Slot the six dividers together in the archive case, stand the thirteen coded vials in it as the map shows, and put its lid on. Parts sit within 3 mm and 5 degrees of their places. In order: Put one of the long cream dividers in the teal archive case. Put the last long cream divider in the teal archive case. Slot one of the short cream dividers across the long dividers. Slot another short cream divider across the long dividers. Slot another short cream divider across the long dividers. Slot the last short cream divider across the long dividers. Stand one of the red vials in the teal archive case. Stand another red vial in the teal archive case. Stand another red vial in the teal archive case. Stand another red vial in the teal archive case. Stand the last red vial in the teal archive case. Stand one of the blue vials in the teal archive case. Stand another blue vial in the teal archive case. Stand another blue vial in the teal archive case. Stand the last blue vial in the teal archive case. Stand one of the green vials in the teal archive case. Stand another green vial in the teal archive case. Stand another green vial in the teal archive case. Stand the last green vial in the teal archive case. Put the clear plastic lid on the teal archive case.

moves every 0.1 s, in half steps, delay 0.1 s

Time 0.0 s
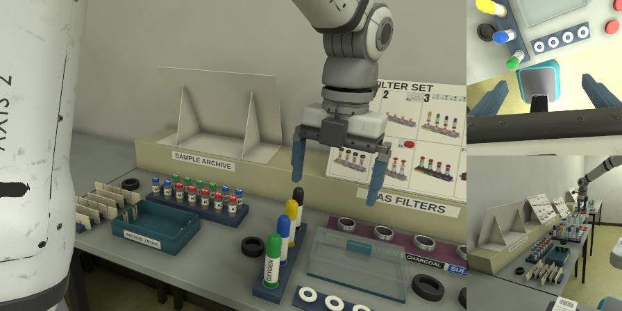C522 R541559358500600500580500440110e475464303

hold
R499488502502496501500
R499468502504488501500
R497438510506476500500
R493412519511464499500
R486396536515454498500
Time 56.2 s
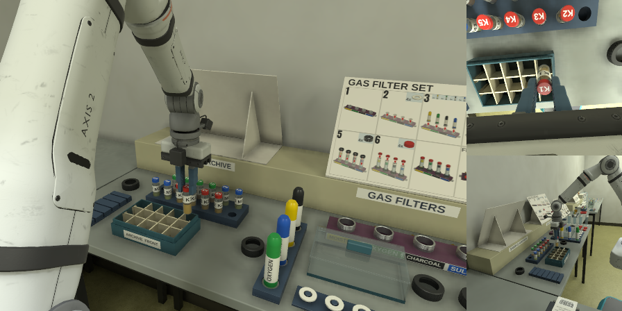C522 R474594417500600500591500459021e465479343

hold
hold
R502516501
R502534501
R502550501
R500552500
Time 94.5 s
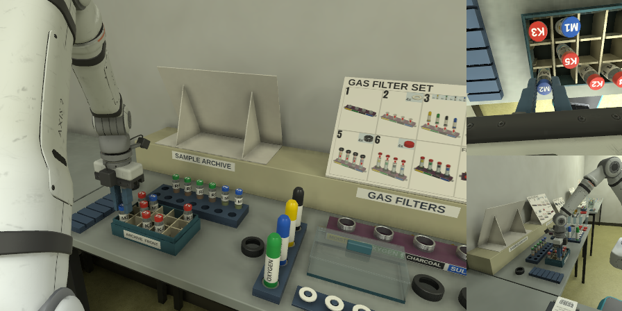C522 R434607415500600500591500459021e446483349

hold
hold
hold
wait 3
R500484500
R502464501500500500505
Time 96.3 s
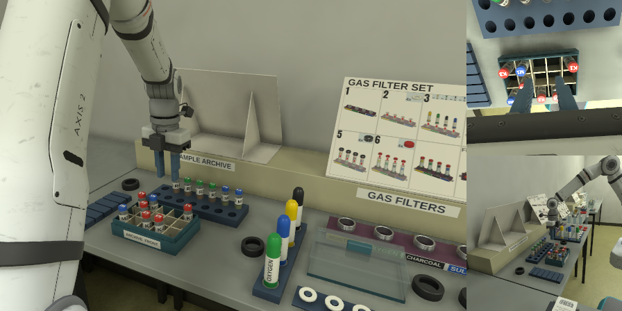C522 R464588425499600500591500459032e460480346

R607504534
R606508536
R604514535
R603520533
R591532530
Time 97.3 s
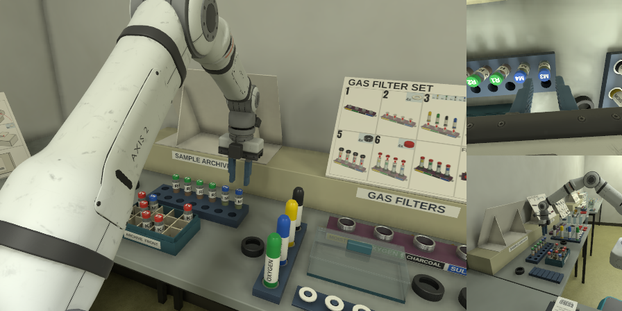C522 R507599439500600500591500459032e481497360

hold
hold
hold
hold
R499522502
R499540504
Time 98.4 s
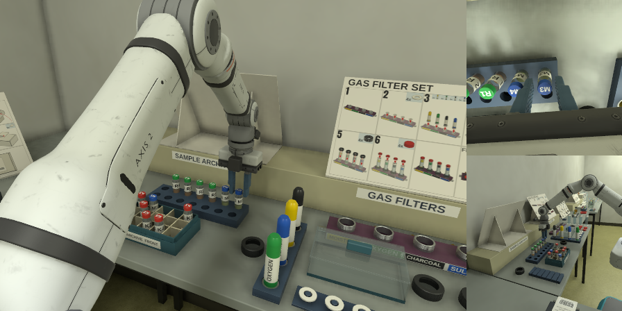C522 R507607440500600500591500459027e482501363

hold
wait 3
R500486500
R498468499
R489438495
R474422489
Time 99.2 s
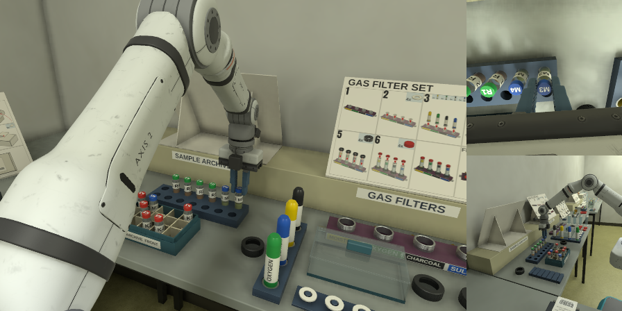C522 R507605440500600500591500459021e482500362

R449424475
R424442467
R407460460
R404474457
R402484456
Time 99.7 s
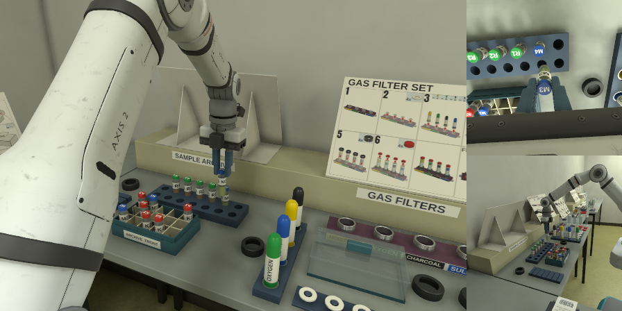C522 R493589433500600500591500459021e473487353

R400490456
R400494456500498500500
R402498456
R409498460
R420500465
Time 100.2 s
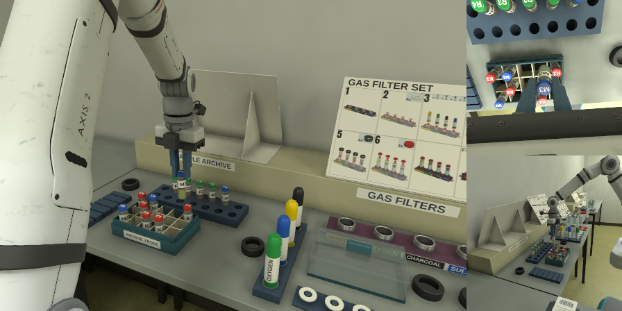C522 R468587422501600500591499460021e461478343

R445500474
R467500485
R485500494
R492500498
hold
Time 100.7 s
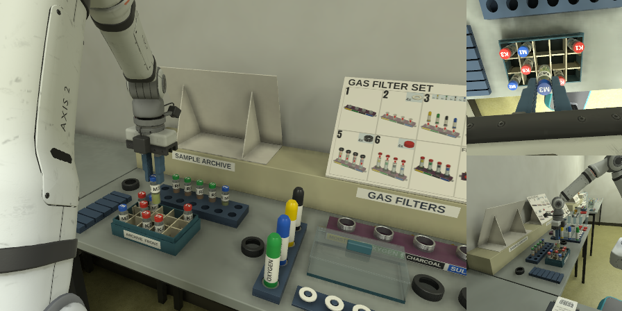C522 R455587417500600500591500460021e456476339

hold
hold
R500528500
R500558500
R499584502
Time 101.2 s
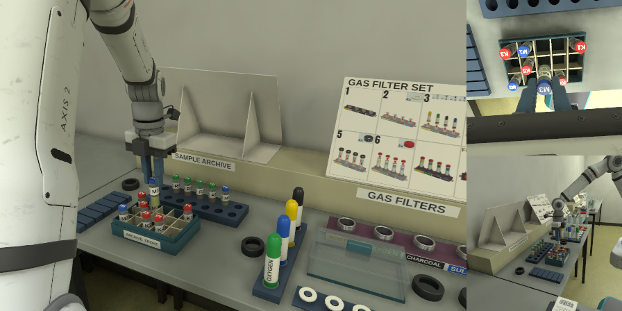C522 R454590416500600500591500460021e456476340

R499586502
R500568500
R500544500
R500522500
R500510500500500500510
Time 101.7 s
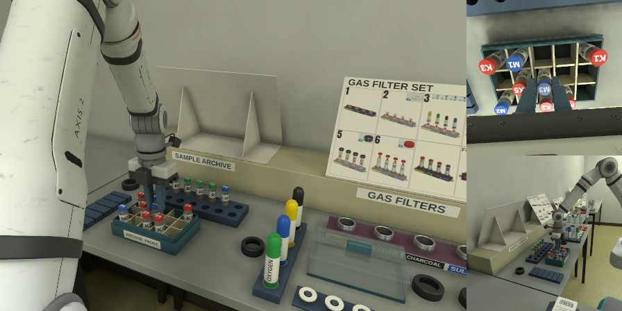C522 R454607417500600500591500460021e456483349

R500504500500500500506
R499502498
hold
hold
hold
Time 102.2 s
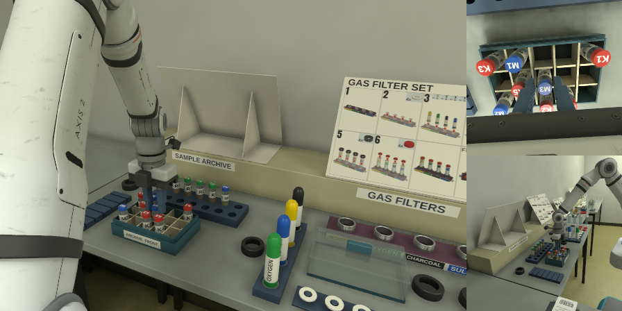C522 R454608416500600500591500460027e456483350

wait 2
R500484500
R502466501500500500505
R507438504
R518422511
R541424526
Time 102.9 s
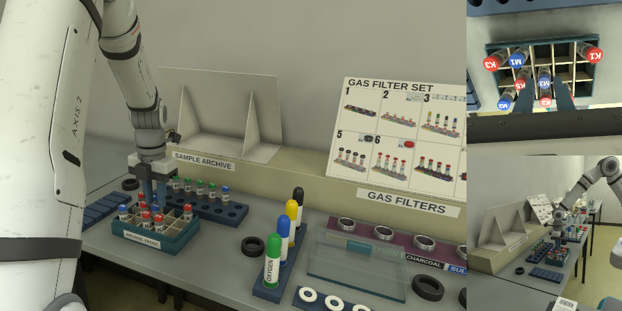C522 R455601417500600500592500460031e456481347

R565442541
R583468552500502500500
R588488556
R590502556
R592508559
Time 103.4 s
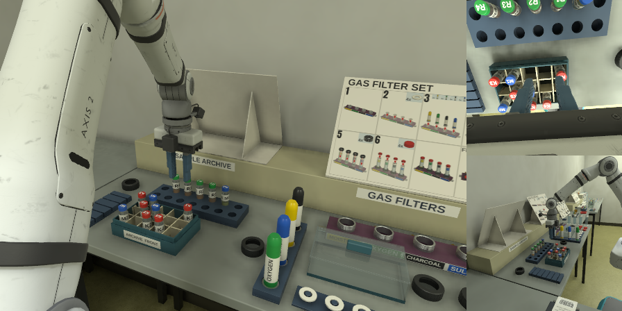C522 R471589427500600500591500459032e463482347

R592516559
R586522555
R575534546
R556542536
R533540522
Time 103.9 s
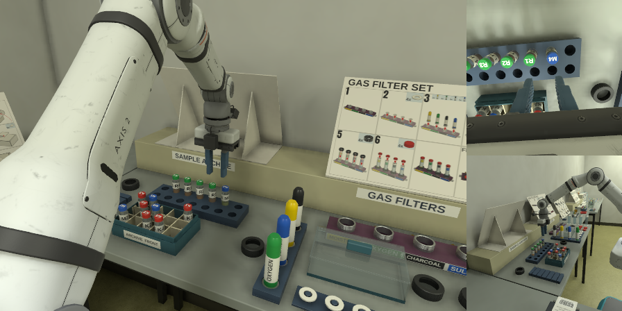C522 R493594441500600500591500459032e474494359

R514528510
R504512501
R500506500
hold
hold
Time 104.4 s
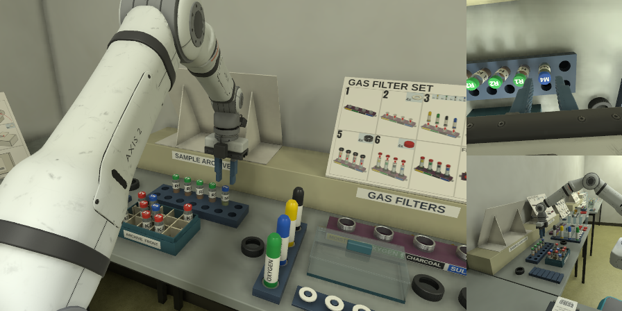C522 R498600444500600500591500459032e477499363

hold
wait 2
R501518498
R501536498
R502540499
R500526500500500500468
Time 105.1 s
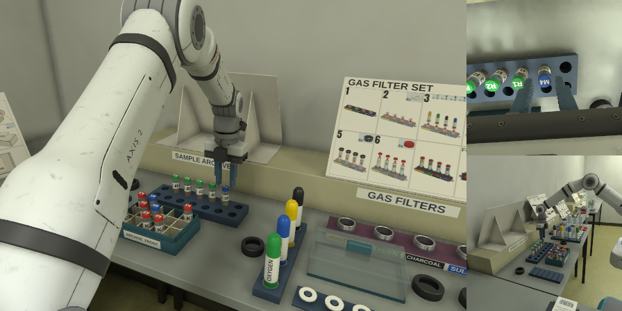C522 R498604444500600500591500459032e477500364

R500514500
hold
R500502500
hold
hold
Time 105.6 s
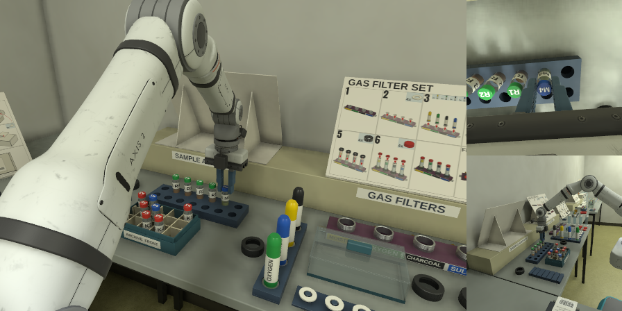C522 R498608444500600500591500459021e477502365

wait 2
R500486500
R499466498
R494440492
R486424482
R469424460
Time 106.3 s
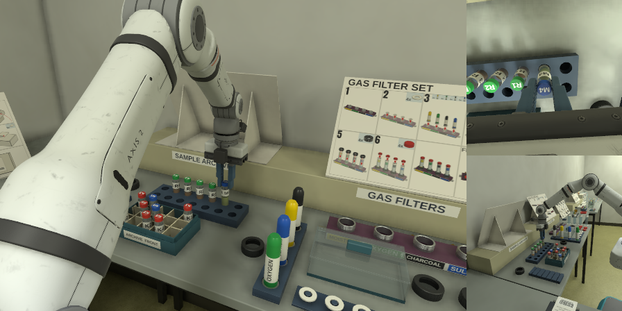C522 R497602443500600500591500459021e477499363

R454436440
R442456426
R437472420
R436488418
R436494418
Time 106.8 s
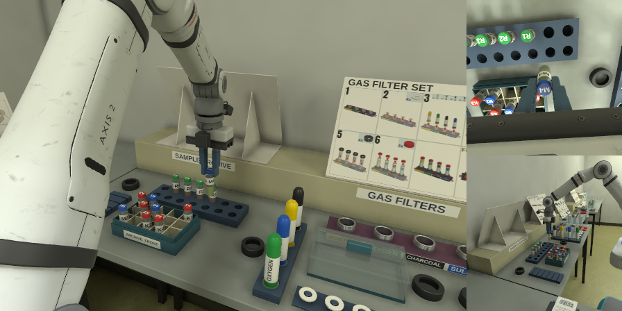C522 R486588428501600501591500459021e469483348

R440498423
R448498434
R465500455
R480500474
R491500487
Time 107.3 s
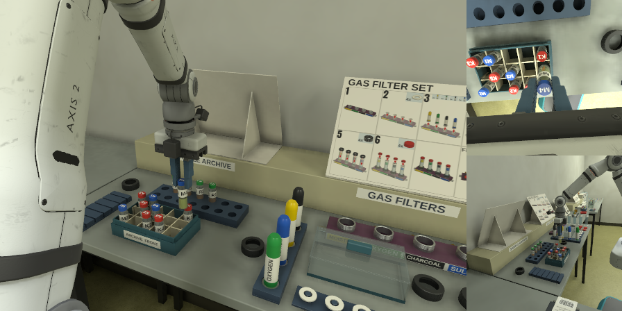C522 R472587411501600501591500459021e463474335

hold
hold
hold
R499530502
R498560501
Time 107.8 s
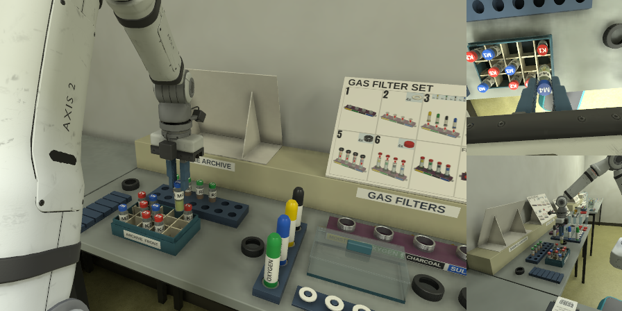C522 R471587409500600500591500459021e462473334

R499584502
R500586500
R501568498
R500544500
R500520500
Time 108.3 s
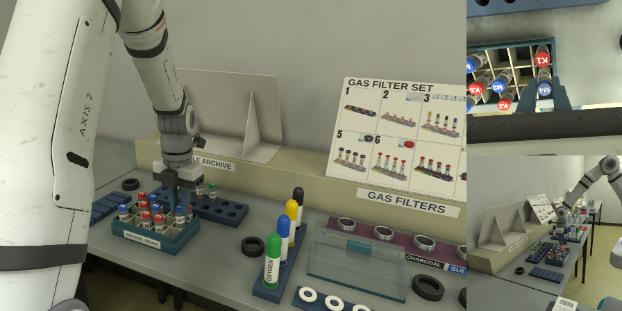C522 R471605409500600500591500459021e463479344

R501510498500500500510
R500504500500500500506
hold
hold
hold
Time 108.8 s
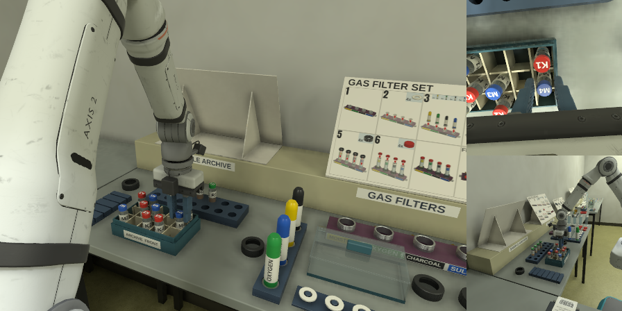C522 R471608409500600500591500459027e464481346

hold
R500482500
R501464502500500500505
R511450526
R524450554
R537464583
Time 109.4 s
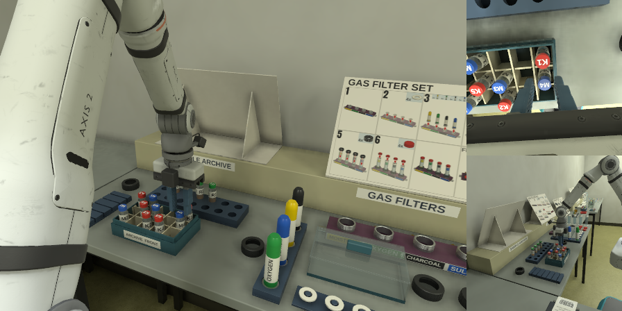C522 R471603410500600500591500459030e464479344

R544480595
R547494600
R544500602
R542506595
R537508585
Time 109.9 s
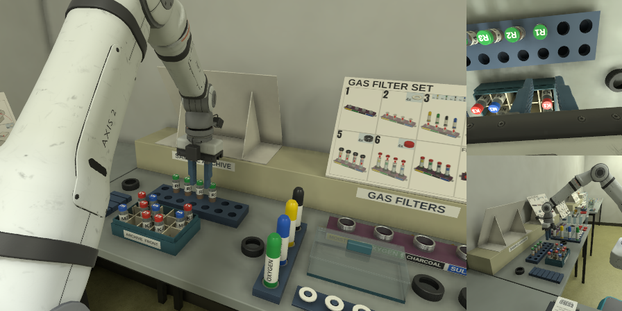C522 R482597435500600500591500459032e469490356

R527512559
R516512533
R507510512502500501500
hold
R500502500
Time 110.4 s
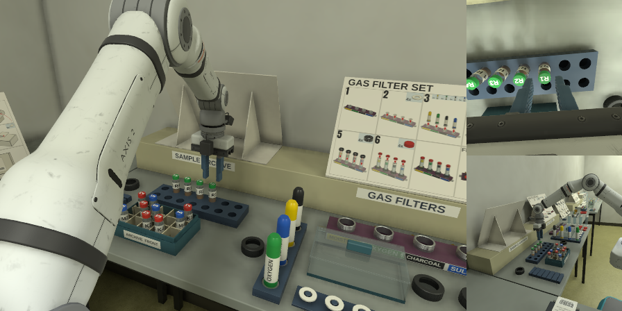C522 R488600448500600500591500459032e472501365

hold
hold
R500520500
R500538500
R500542500
R500526500500500500468
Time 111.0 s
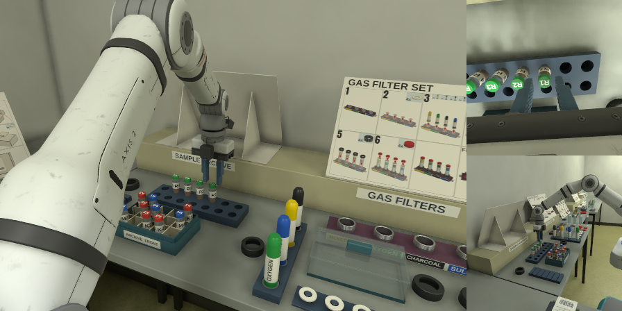C522 R488604448500600500591500459032e472502367

R500512500
hold
R500502500
hold
hold
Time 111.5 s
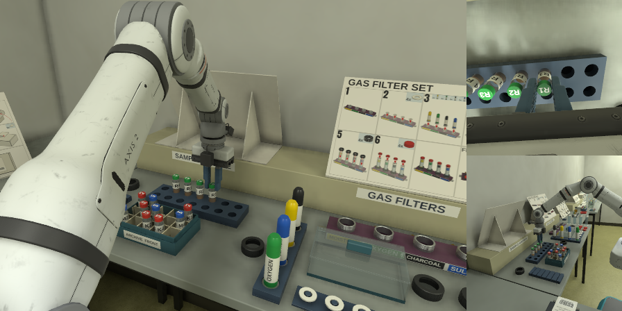C522 R488608448500600500591500459021e473504368

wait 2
R501486498
R499468498
R494440492
R486422484
R471422461
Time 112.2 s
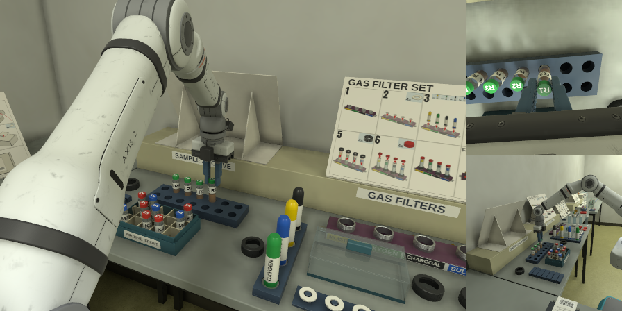C522 R488602448500600500591500459021e472501366

R457436438
R445456422
R440472417
R439488414
R438494416
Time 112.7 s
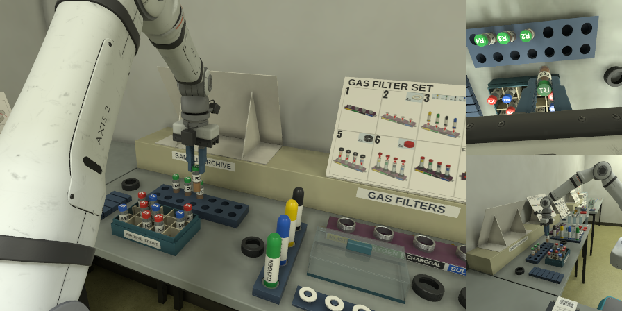C522 R478588435500600501591500459021e466484351

R443498422
R452498435
R467500455
R480500474
R491500487
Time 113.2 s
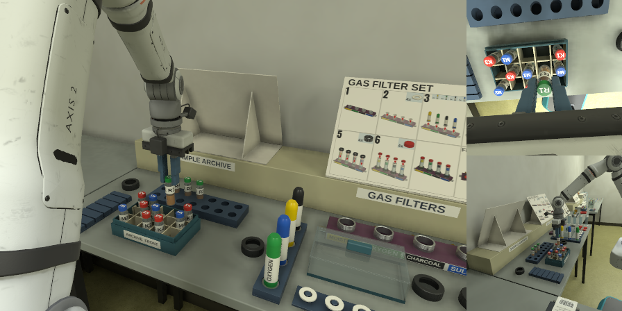C522 R464587415500600500591500459021e460475338

R495500495
R499500498
hold
hold
R500528500
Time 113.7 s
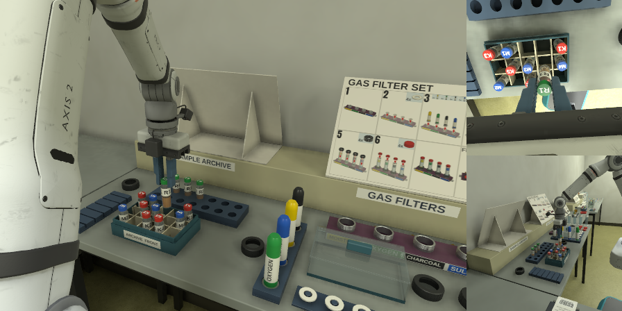C522 R462587413500600500591500459021e459474337

R500558500
R500584500
R500586500
R500568500
R500544500
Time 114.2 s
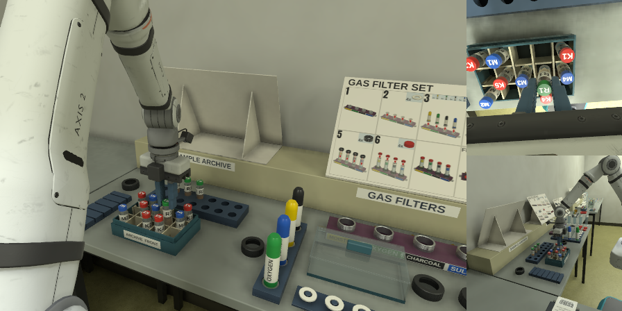C522 R462604413500600500591500459021e460479344

R500522500
R501510498500500500510
R500502500500500500506
R500502500
hold
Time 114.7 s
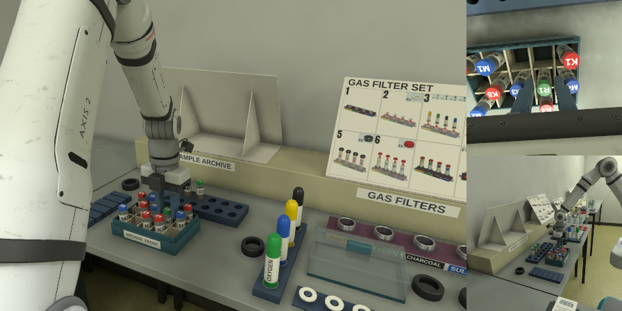C522 R462608413500600500591500459031e460482348

hold
hold
R500484500
R501466504500500500505
R511450528
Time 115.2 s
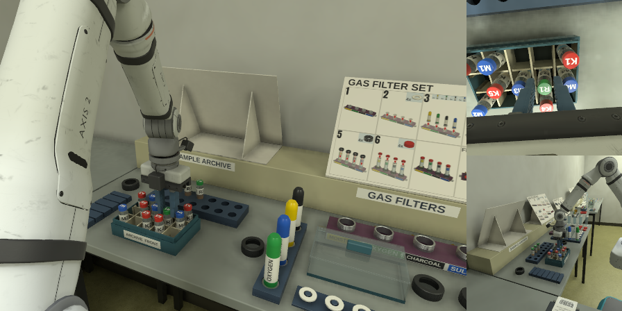C522 R462606413500600500591500459027e460481348

R524450556
R535464582
R540480596
R542492603
R541500605
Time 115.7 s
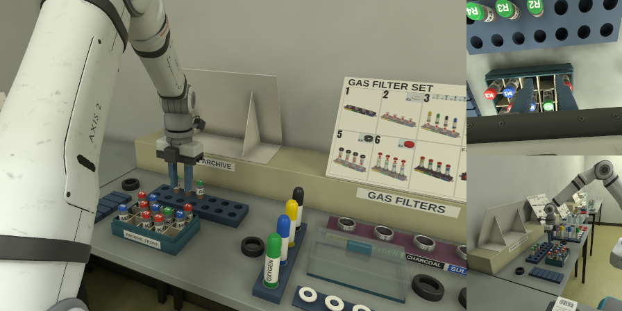C522 R470597431500600500591500459032e462485352

R540506596
R535510584
R523512558
R513514535
R504508514
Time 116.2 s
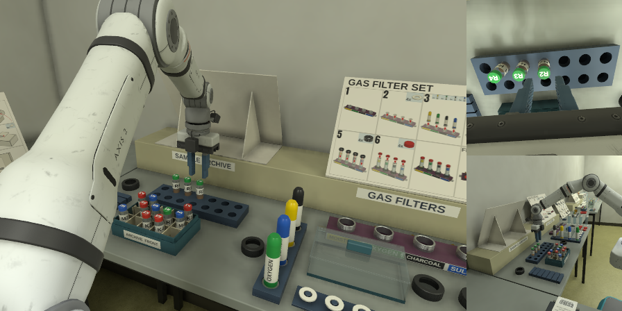C522 R478599451500600499591500459032e467501367

R501504504
hold
R500500500
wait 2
R501520498
R501538498
R501542498
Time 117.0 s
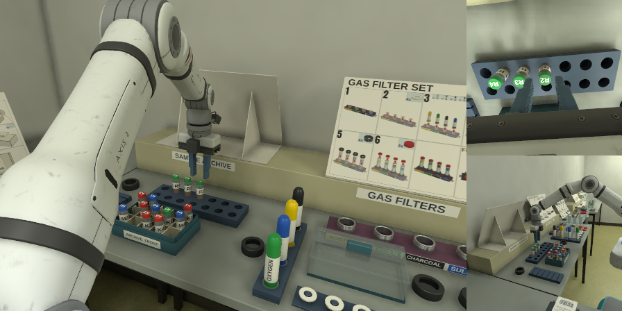C522 R478600453500600500591500459032e468503368

R500528500500500500468
R500512500
R500506500
hold
hold
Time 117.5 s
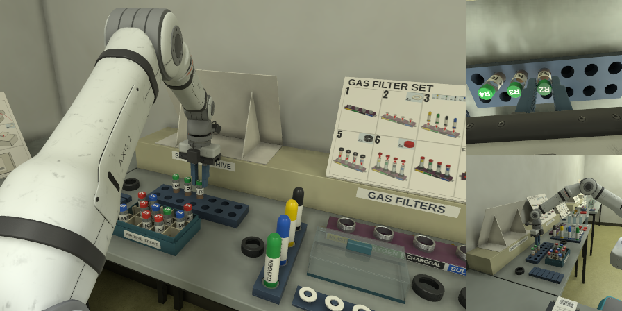C522 R479608452500600500591500459022e468506370

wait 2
R501486498
R499468498
R494438492
R484420481
R468422458
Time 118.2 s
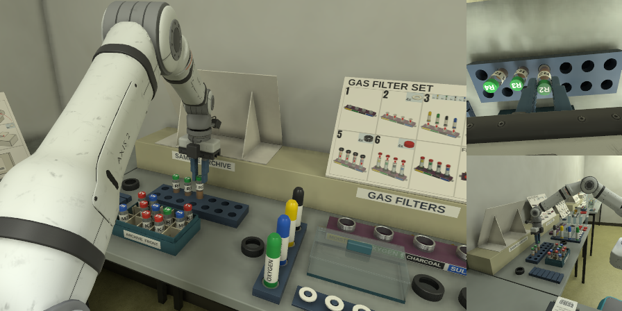C522 R478602452500600500591500459021e468503368

R453436437
R443456422
R438474416
R441488419
R449496430
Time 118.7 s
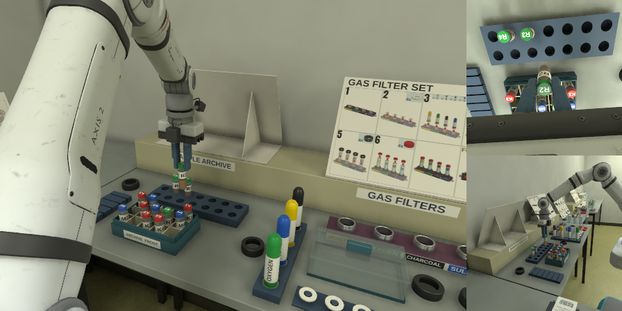C522 R467587436500600501591500459021e461486353

R464498451
R479500471
R489500489
R495500496
hold
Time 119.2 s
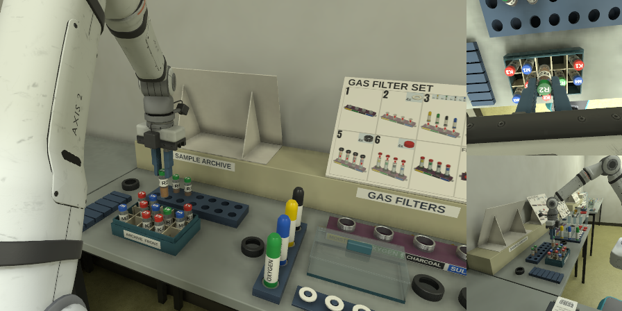C522 R458587425500600500591500459021e458480345

R501500498
hold
hold
R500528500
R499558498
R499584498
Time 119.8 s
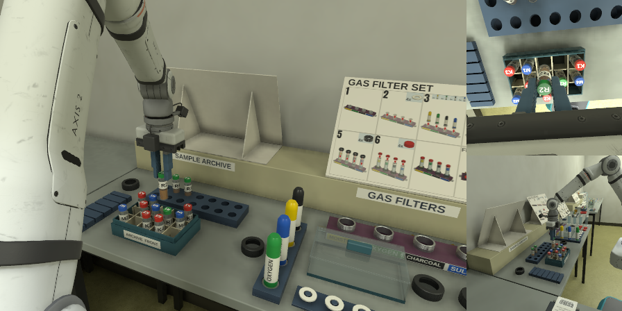C522 R458590425500600500591500459021e458480346

R500584500
R500568500
R500544500
R500522500
R500508500500500500510
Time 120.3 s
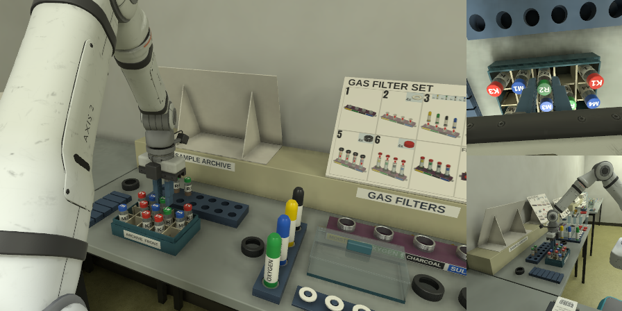C522 R458607424500600500591500459021e457487354

R500502500500500500506
hold
hold
hold
hold
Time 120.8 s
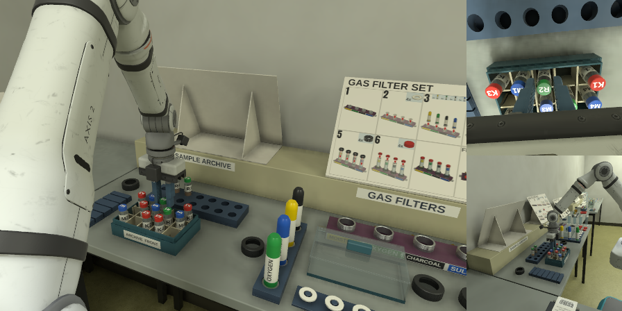C522 R458608425500600500591500459027e457487355

hold
R500484500
R501464502500500500505
R504438514
R510422530
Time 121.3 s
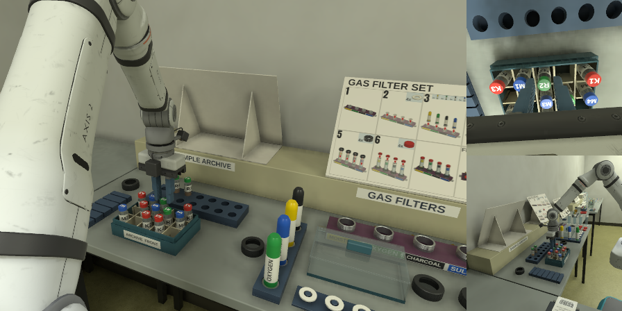C522 R458603425500600500591500459028e457486353

R521432560
R530454585
R536484601
R536504603
R531526590
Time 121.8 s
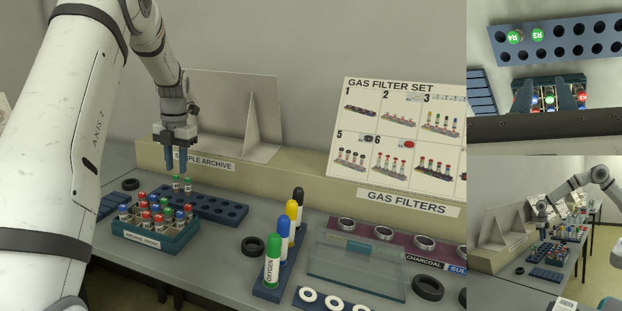C522 R465591444500600500591500459032e460490358

R523542573
R515544544
R507532519
R501516502
R500506500
